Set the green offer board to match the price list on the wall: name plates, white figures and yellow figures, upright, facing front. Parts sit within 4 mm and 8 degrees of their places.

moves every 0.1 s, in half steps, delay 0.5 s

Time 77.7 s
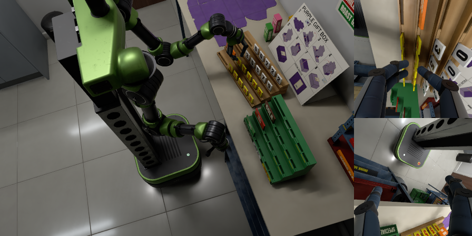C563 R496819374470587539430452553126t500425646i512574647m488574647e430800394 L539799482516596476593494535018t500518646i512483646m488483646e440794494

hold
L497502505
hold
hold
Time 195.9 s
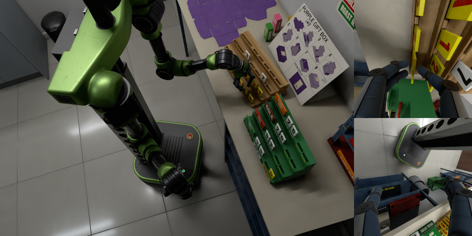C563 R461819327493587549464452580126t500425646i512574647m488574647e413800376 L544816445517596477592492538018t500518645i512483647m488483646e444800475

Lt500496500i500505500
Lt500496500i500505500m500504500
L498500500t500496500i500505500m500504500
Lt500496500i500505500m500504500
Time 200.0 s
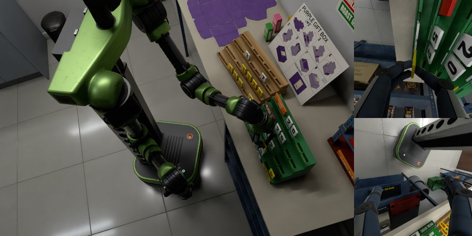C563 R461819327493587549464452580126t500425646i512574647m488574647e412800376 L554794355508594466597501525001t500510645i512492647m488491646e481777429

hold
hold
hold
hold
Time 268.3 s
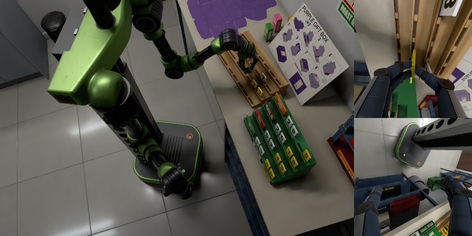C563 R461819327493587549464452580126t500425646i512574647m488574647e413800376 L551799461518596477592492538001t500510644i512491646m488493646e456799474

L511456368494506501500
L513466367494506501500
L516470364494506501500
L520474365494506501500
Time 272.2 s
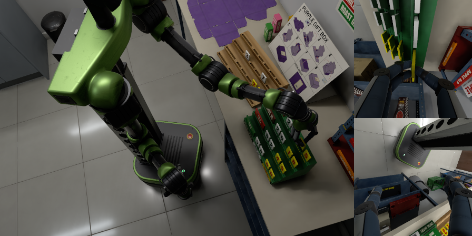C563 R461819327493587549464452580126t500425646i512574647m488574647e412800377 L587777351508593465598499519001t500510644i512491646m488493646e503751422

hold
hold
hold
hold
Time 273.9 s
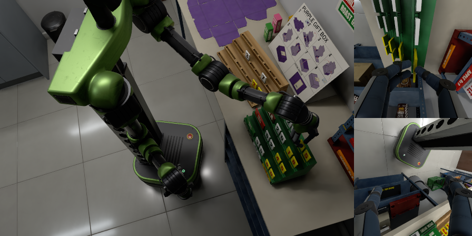C563 R461819327493587549464452580126t500425646i512574647m488574647e412800377 L586775350507596473598498519009t500514645i512488646m488488646e504746418

L432488484
L459494494
hold
hold
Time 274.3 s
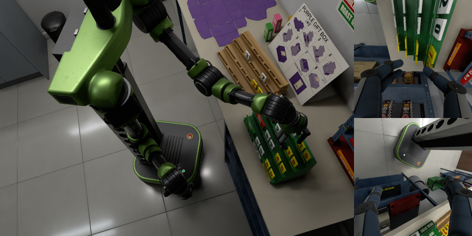C563 R461819327493587549464452580126t500425646i512574647m488574647e412800377 L572768347508596473598498519042t500530645i512471646m488471647e497752416

L499498502
hold
hold
hold
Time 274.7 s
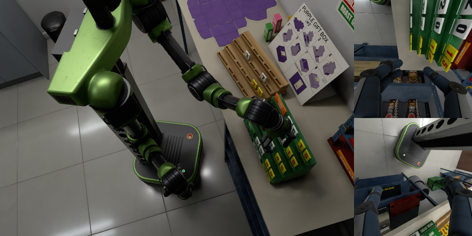C563 R461819327493587549464452580126t500425646i512574647m488574647e412800377 L559766343507596473598498519043t500530645i512471646m488470647e491756413

hold
hold
hold
hold
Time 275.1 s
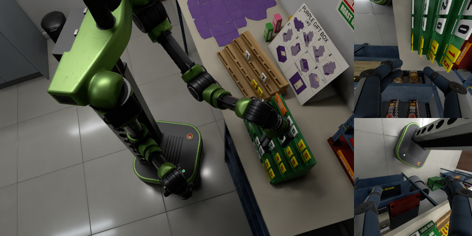C563 R461819327493587549464452580126t500425646i512574647m488574647e412800377 L558766343507596473598498519043t500530645i512471646m488470646e490756413

hold
hold
hold
hold
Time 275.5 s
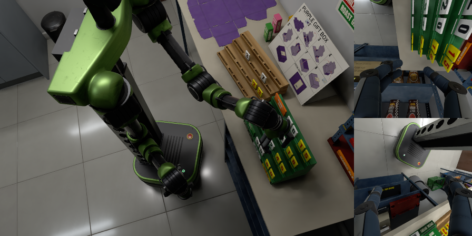C563 R461819327493587549464452580126t500425646i512574647m488574647e412800377 L558766343507596473598498519043t500530645i512471646m488470646e491756413

hold
hold
hold
hold
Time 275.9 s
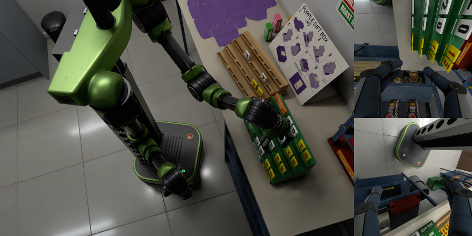C563 R461819327493587549464452580126t500425646i512574647m488574647e412800377 L558766343507596473598498519043t500530645i512471646m488470647e491756413

hold
hold
hold
hold
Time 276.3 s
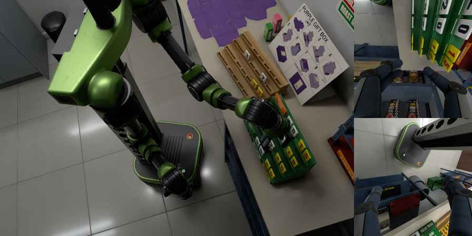C563 R461819327493587549464452580126t500425646i512574647m488574647e412800377 L558766343507596473598498519043t500530645i512471646m488470646e491756413

done
